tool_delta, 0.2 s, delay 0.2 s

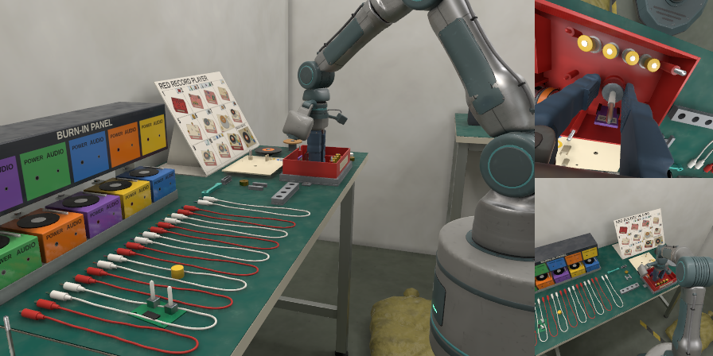R 129 347 1284, 0 100 -5, -34 -5 -94, 37. Base. Camera 382, 0 29 96, 100 1 0

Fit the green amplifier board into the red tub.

R501504449500500501500
